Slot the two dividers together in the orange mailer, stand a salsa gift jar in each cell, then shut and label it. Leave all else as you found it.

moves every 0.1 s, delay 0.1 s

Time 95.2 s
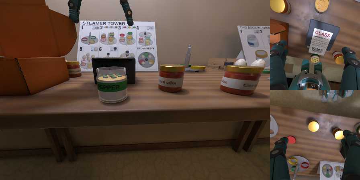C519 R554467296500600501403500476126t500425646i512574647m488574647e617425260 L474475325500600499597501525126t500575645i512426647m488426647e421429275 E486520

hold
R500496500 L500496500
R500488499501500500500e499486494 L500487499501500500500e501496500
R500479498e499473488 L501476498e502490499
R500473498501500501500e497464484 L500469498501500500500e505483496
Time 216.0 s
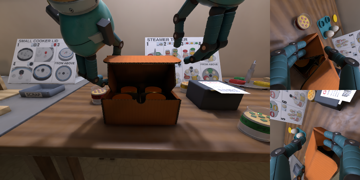C520 R526494309501581559529556422042t500470645i512529646m488529646e601449268 L478511310502571571552439560043t500531646i512471646m488470647e408445280 E502521

R489482493490513508500 Lt500495499m500502500
R476490492491512507500
R465498492493511506500
R465507493495509504500
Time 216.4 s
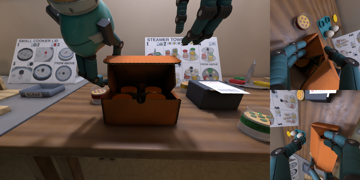C520 R519488305501589546508546411042t500470645i512529646m488529646e591446273 L478511310502571571552439560043t500530646i512471646m488470647e408445280 E502521

R471513495497506503500
R482519497 Lm500503500
R491524500500501501500
R497527504
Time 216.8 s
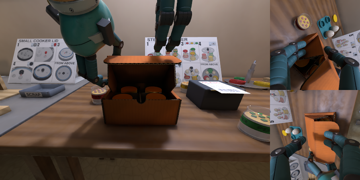C520 R509494303501591542499542409042t500470645i512529646m488529646e583450278 L478511310502571571552439560043t500530646i512471646m488470647e408445280 E502521

R499525508
R500522513498500500500 Lt500497499m500503499
R500518516496500500500 Lt500499499
R500512512m500501501 L500500501t500501500m500503499
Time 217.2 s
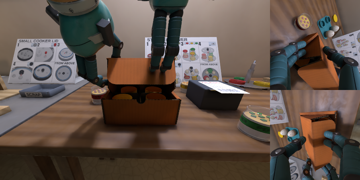C520 R508504307501591540499540409042t500470645i512529646m488529646e583455279 L478511310502571571552439560039t500527645i512471646m488471647e408445280 E502521

hold
Lt500502501
Ri500499501 Lt500503500
Rm500499500 Lt500502500
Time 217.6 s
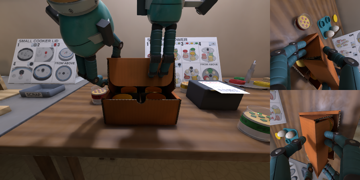C520 R508506309501592539499539408043t500470645i512530646m488531647e582456280 L478511310502571571552439560041t500529645i512471646m488471647e407445280 E502521

Rm500498500 Le497510502
Le493523504
Le492531504
Lt500500501e493533504
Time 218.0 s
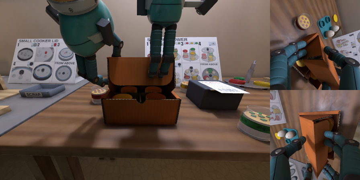C520 R508506309501592539499539408043t500470645i512530647m488530647e582456280 L478511310502571571552439560041t500530645i512471646m488472646e405453281 E502521

Ri500498500m500498500 L500500501m500501500e495533503
Le496535502
L500499501m500500499e498534501
L497497500m500499500e497524499
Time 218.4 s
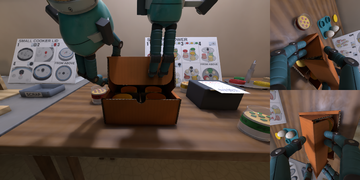C520 R508506309501592539499539408042t500470645i512529647m488529647e582456280 L478511310502571571552439560041t500530646i512471646m488472646e403467282 E502521

L492490500e492502497
Re501496499 L486482499e486486493
Ri500499499 L480479496e479483488
R500502499503500500500 L475477493
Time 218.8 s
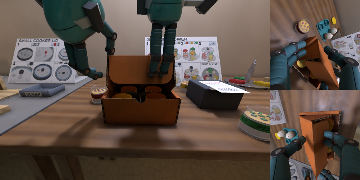C520 R508506309501592539499539408042t500470645i512529647m488529647e582455279 L472504309502571571552439559042t500530646i512471646m488471646e397465279 E502521

R500508496508500500500 L473477491
R501512493512500500500 L475480491
R501510494511500499500 L482485494
R500508496507500499500 L489491496e490497492
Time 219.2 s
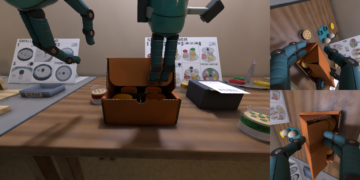C520 R508509307501586551499551414043t500469645i512528646m488529647e583457280 L462496306502571571552439559042t500530646i512471646m488471646e387459271 E502521

R500507498506500500500i500500501 L492493497e494510497
R501507498506500500500 L494492498501500501500e502536505
R501506497506500500500 L492493498500499500500e510562508
R500510496509500500500 L491498499e510551505
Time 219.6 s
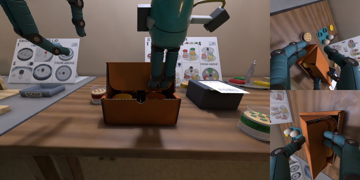C520 R508512306501581559499559419043t500469645i512529647m488529647e582458280 L459492304502571571552439559042t500530646i512471646m488471646e387473272 E502521

R500514495512500499500t500502500 Le505523502
R500511496509500500500
R500504499504500500500
Rt500503500m500500499
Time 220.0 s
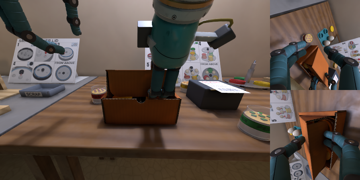C520 R508515304500573568499568427043t500468646i512529647m488529647e580461281 L458492304502571571552439560042t500530646i512471646m488471646e388478272 E502521

hold
Ri500500499
R501499500493500500500t500503500
R501498499486500500500m500500501
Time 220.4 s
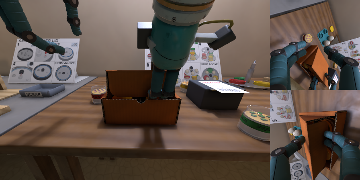C520 R508515304501576565499565424044t500468646i512530646m488530646e581461281 L458492304502571571552439560042t500530646i512471646m488471646e388478272 E502521

R500497499482501500500t500504500i500499500
R500498499481500500500i500500501m500500501
R500501497481500501500t500506499i500497500m500496499
R500505496481500501500t500507498i500495499m500494498
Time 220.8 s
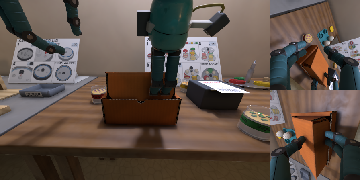C520 R508514303501590543499543410045t500469646i512531647m488531647e583459280 L458492304502571571552439560042t500530646i512471646m488471646e388478272 E502521

R500507495481500500500t500501500i500499500m500498500
R500508495482500500500t500500499
R499508496482500501500m500502501
R499509498483500501500
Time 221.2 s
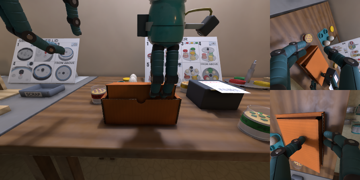C520 R508517301500599517499517401044t500467646i512529647m488529647e582462280 L458492304502571571552439560042t500530646i512471646m488471646e388478272 E502521

R500509499484500500500t500503500
R500509500486500500500
R500506500491500500500t500504500
hold
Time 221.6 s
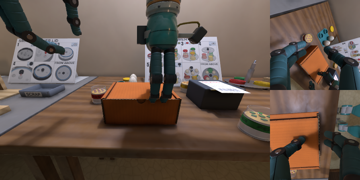C520 R508520300500600497499497400043t500469646i512529647m488529647e580465281 L458492304502571571552439560042t500530646i512471646m488471646e388478272 E502521

hold
R501488500t500505500i500496500m500496500
R504475500501500500500t500511500i500495500m500495500
R519470501506500500500t500505500i500494500m500495500e519478491
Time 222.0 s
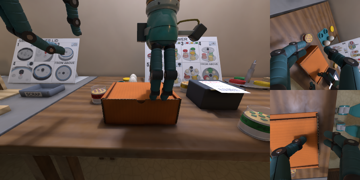C520 R509515300500600497499497400035t500474646i512527647m488527647e581463281 L458492304502571571552439560042t500530646i512471646m488471646e388478272 E502521

R536475502512501499500t500505500i500494500m500495500
R549480502517501499500t500503500i500494500m500495500
R556486502519501499500t500503499i500498499m500498499
R558490502519501499500t500511497i500493498m500492498
